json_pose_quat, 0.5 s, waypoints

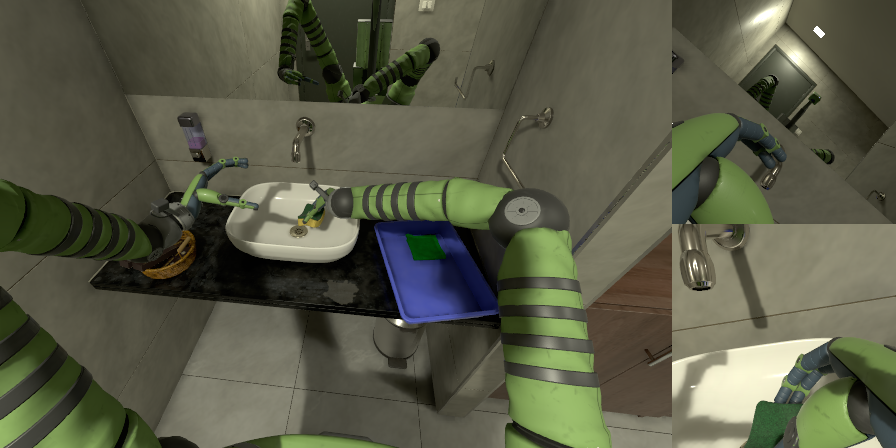R 746 164 951, 17 61 -77, 96 -27 0, 67, tips 15 -1 145, 23 81 144, 6 82 144. L 598 282 1155, 48 -87 -12, -86 -43 -29, 118, tips 15 27 141, 23 -110 144, 6 -110 144. Camera 56 10 1546, 73 8 -68, 11 -99 0
{"right": {"position": [0.746, 0.164, 0.951], "rotation": [0.206, -0.751, -0.566, -0.270], "gripper": 0.067, "thumb": [0.015, -0.001, 0.145], "index": [0.023, 0.081, 0.144], "middle": [0.006, 0.082, 0.144]}, "left": {"position": [0.598, 0.282, 1.155], "rotation": [0.252, 0.581, -0.470, 0.615], "gripper": 0.118, "thumb": [0.015, 0.027, 0.141], "index": [0.023, -0.110, 0.144], "middle": [0.006, -0.110, 0.144]}}

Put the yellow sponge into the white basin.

{"right": {"position": [0.772, 0.185, 0.867], "rotation": [0.209, -0.746, -0.570, -0.272], "gripper": 0.052, "thumb": [0.015, 0.002, 0.145], "index": [0.023, 0.078, 0.144], "middle": [0.006, 0.078, 0.143]}, "left": {"rotation": [0.252, 0.581, -0.471, 0.615]}}
